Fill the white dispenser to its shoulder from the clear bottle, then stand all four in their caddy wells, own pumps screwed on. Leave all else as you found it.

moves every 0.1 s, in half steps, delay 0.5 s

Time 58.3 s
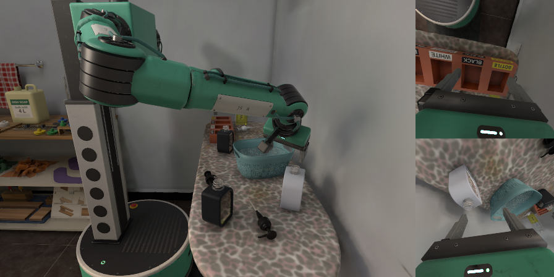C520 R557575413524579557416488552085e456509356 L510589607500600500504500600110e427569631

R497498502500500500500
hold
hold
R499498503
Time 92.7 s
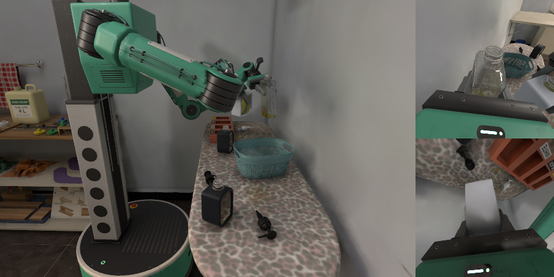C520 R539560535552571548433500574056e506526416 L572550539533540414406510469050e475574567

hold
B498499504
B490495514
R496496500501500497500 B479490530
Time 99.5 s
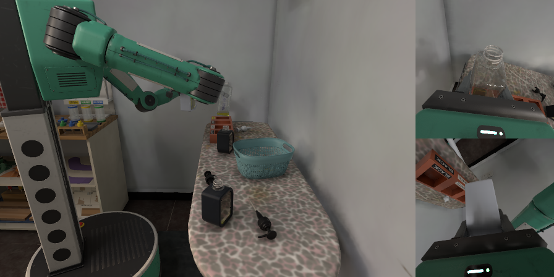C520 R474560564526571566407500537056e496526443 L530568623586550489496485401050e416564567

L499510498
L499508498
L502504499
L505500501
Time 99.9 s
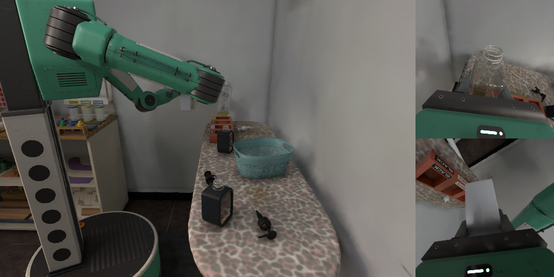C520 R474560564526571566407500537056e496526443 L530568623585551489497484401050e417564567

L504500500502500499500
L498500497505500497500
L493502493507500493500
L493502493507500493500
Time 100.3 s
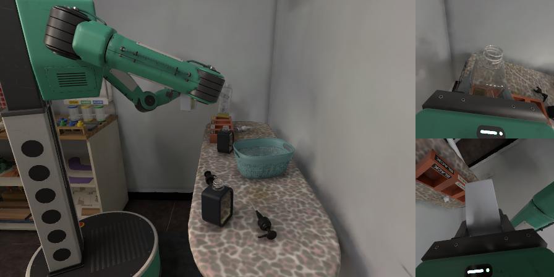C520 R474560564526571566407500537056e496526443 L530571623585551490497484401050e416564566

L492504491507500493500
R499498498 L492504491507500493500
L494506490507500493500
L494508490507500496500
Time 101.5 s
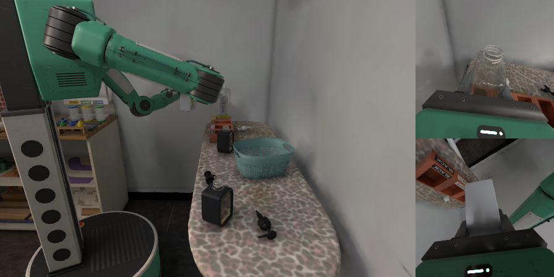C520 R474560564526571566407500537056e496526443 L528574620590543496497497400050e411570560

L496510498
L498510497
L498510497
L499508498
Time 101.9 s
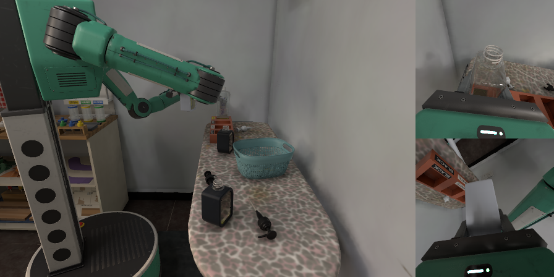C520 R474560564526571566407500537056e496526443 L527575619591541497497499400050e409571559

L497508499
L497508499
L496510498e496502509
L498508497
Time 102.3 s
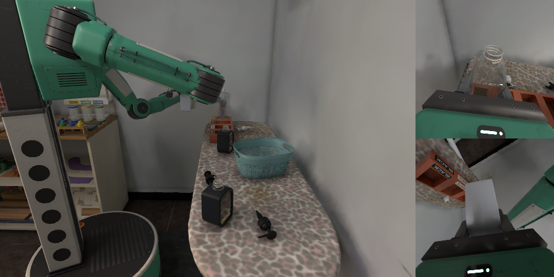C520 R474560564526571566407500537056e496526443 L527578619591541497497500400050e408572558

L499504498
L499502498
hold
hold
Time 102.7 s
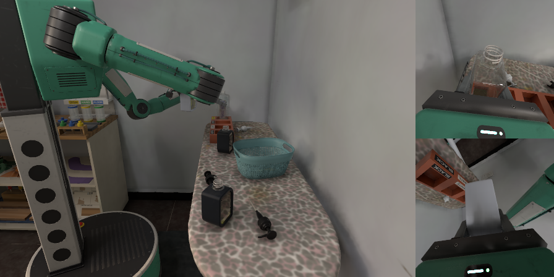C520 R474560564526571566407500537056e496526443 L527580619591541497497500400050e407573559

hold
hold
hold
hold
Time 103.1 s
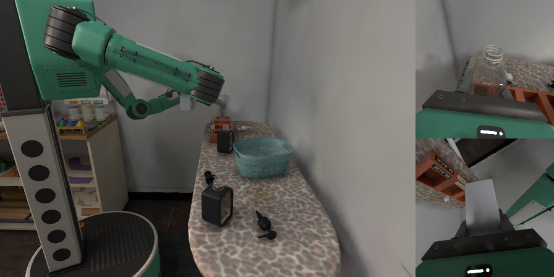C520 R474560564526570566407500537056e496526443 L526581619591541497497500400050e407573559

L499496498500500500500
hold
hold
hold
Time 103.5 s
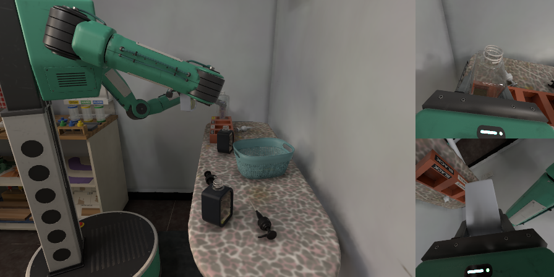C520 R474560564526571566407500537056e496526443 L526581619591541497497500400050e407573559

hold
hold
hold
hold
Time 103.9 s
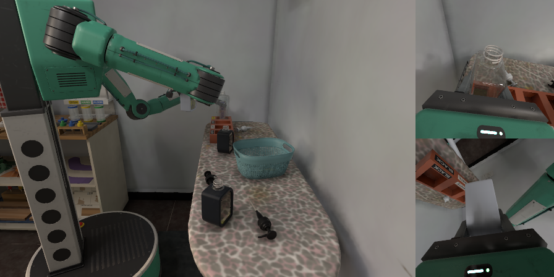C520 R474560564526571566407500537056e496526443 L527581619591541497497500400050e407573559

hold
R506490499500508500500 L499496498500500500517
R517484501500518500500 L496496498
R535478507502532499500 L487496498
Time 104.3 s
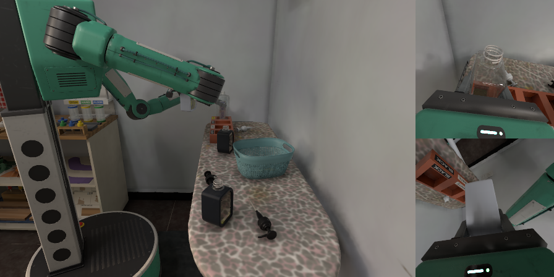C520 R474560564526571566407500537056e496526443 L527581619591541497497500400050e407573559

R553478510502544499500 L474494500501500502500
R569484514500552500500e490502548 L454482502
R582492516500556500500e488500554 L437472501
R588502517502558499500e485502556 L430468501
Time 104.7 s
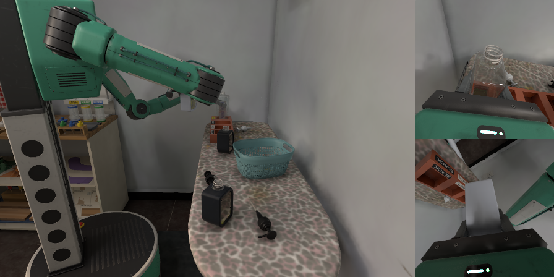C520 R475559564528571565408500540056e496526444 L527581619591541497497500400062e407573559

R588512517502558499500e480506559 L432468499
R588524517502556499500e476508564 L446474500
R585538516500556500500e471510567 L464482499
R580554512500554500500e464514571 L485492498
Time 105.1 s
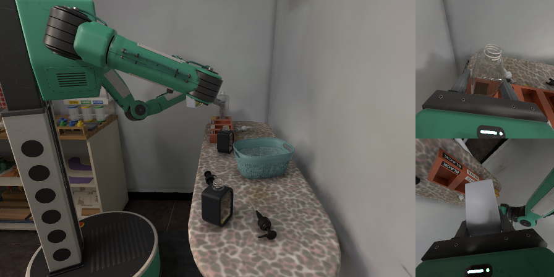C520 R487556567548571552426500567056e494527454 L520579620591542497497500400067e402576557

R572566510502552499500e457518571 L495494499
R555578506501546497500e452522564
R537580503501536497500e454522559
R521566499500524500500
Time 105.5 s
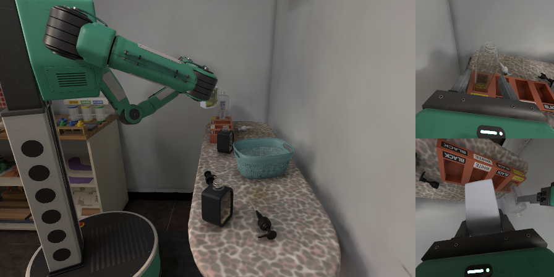C520 R506561572565571529459500591056e489528467 L507573620591542497497500400067e396579556

R510544496500514500500 L500496496
R502522496502506499500
R499504498502502499500
hold
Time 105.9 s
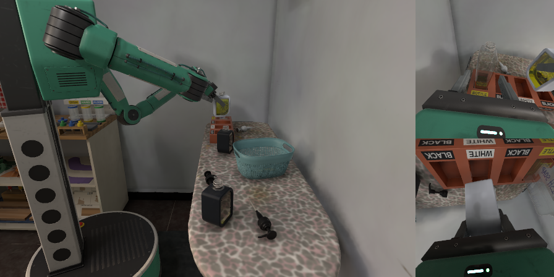C520 R520576574571570504494500600056e480533480 L506573620591542497497500400067e396579556

hold
hold
R498496497
hold
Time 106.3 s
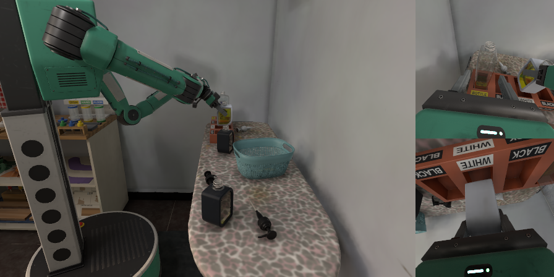C520 R522585574571570497504500600056e476535483 L506573620591542497497500400067e396579555

R496498498
R493502500
R490504499
R492504498
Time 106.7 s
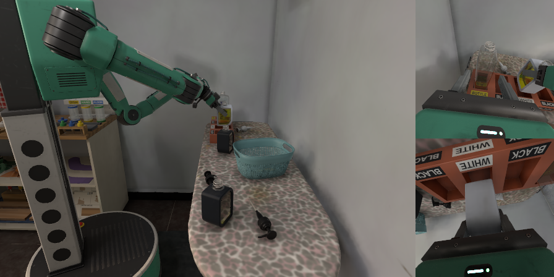C520 R522585575571570497504500600056e476535483 L506573620591542497497500400067e396579556

R493506497
R496508498
R496508498
R499506498
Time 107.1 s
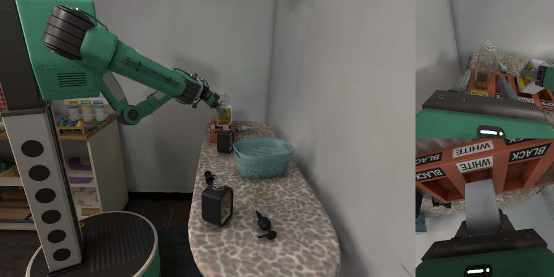C520 R522585575571570497504500600056e476535483 L506573620591542497497500400067e396579556

R499506498
R496506498
R496508498
R498508497
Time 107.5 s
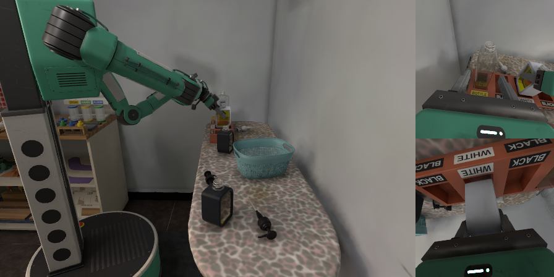C520 R521588575571570497504500600056e475536484 L506573620591542497497500400067e396579556

R498508497
R496508498
R497508499
R499508498
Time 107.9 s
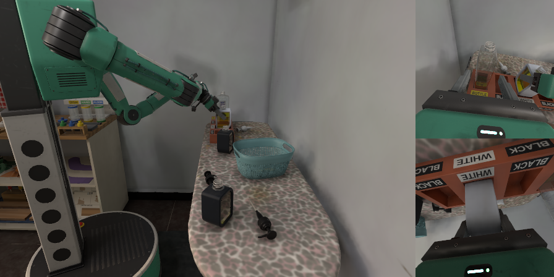C520 R520590575571570497504500600056e474537484 L506573620591542497497500400067e396579556

R498506497
R498506497
R499506498
R499508498
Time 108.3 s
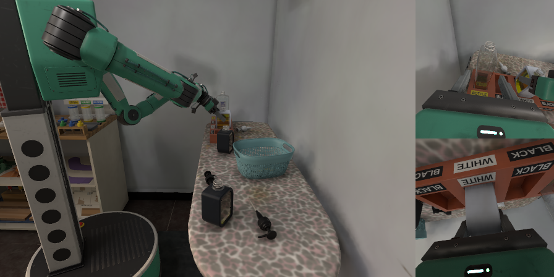C520 R520593575571570497504500600056e473538484 L506573620591542497497500400067e396579556

R498508497
R498508497
R499506498
R499508498
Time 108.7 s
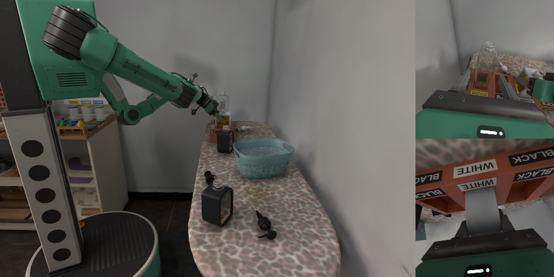C520 R520595575571571497504500600056e472539485 L506573620591542497497500400067e396579556

R498496497
hold
hold
hold
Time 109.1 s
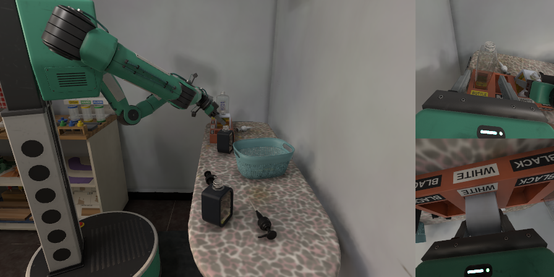C520 R520597575571570497504500600056e471540485 L506573620591542497497500400067e396579556

hold
hold
hold
hold
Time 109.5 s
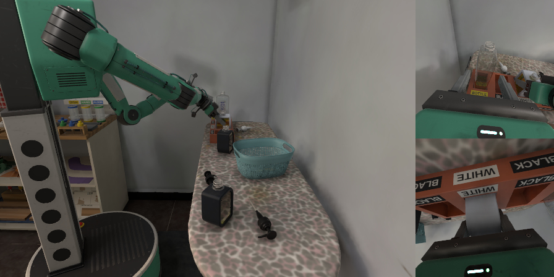C520 R520598575571571497504500600056e471540485 L506573620591542497497500400067e396579556

hold
hold
hold
R499496498500500500515
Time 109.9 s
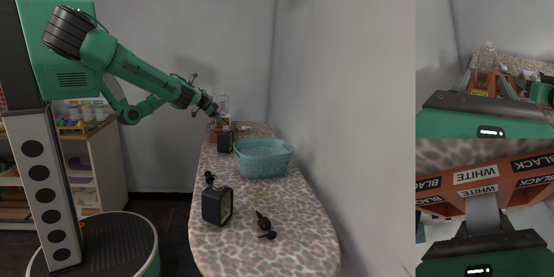C520 R520598575571570497504500600056e471540485 L506573620591542497497500400067e396579556

hold
R499498498
R500500496
hold
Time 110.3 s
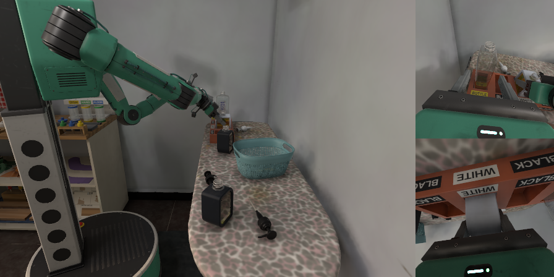C520 R520598575571571497504500600056e471540485 L506573620591542497497500400067e396579556

R492492498
R480480498
R462462500
R446444500500500500514
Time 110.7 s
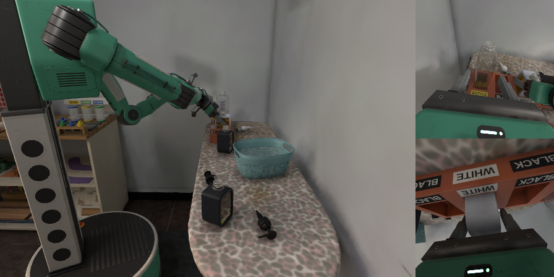C520 R520597575571571497504500600071e471540485 L506573620591542497497500400067e396579556

R439436493497496502500
R445440475494492506500e525490475
R461454444488488512500
R479468412483482518500
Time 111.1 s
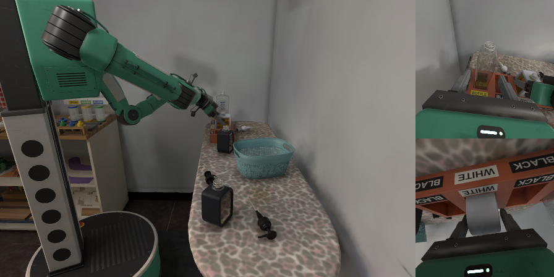C520 R518595575571571497504500600071e472540484 L506573620591542497497500400067e396579556

R491484389481478519500
R497492376483478518500e550502385
R498496370484480517500e544498380
R500494369484480517500e535494378
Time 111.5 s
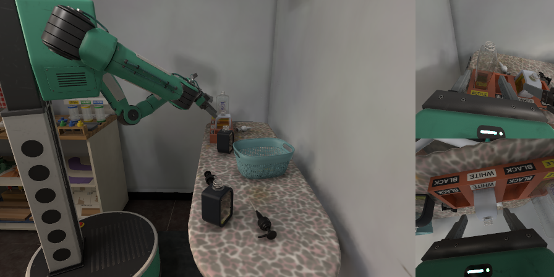C520 R506583572569572498499503600085e477539478 L506573620591542497497500400067e396579556

R500496369484480517500e527494376
R500498369486482516500e521488373
R500500369489482516500e512484371
R500498369489482516500e504478369
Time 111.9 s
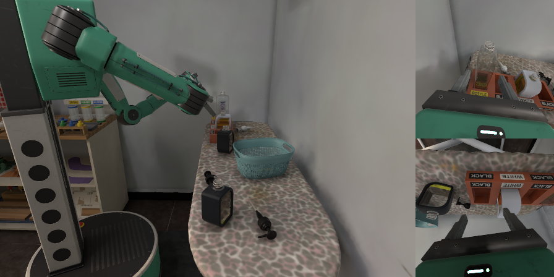C520 R504580549560580499483514598085e487540454 L506573620591542497497500400067e396579556

R498500370489480516500e495476369
R498500370489480513500e488468369
R498500370489480513500e481462369
R499498372491482515500e473456371
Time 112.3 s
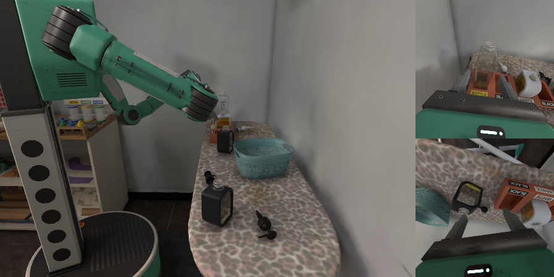C520 R504579523551586499467520592085e491537428 L506573620591542497497500400067e396579556

R499498372492482514500e462450373
R497498373492480514500
R497498373492478514500
R497500373492480514500
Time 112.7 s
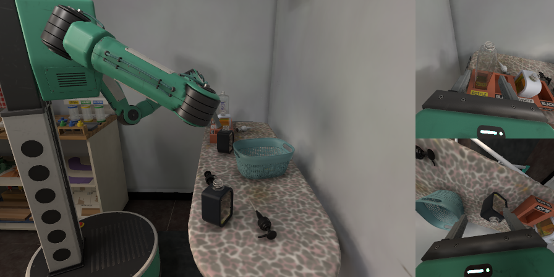C520 R504579496542591499452523585085e489531400 L506573620591542497497500400067e396579556

R498498374494480513500
R497498376495478515500
R496498374495478515500
R496498374495478515500
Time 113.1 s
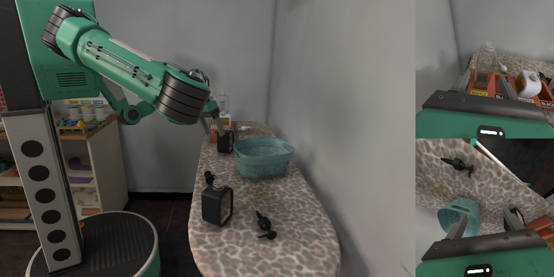C520 R504579469532595499438522575085e479519373 L506573620591542497497500400067e396579556

R497498376495476515500
R497498376496474516500
R496498378496474516500
R496498383497472518500
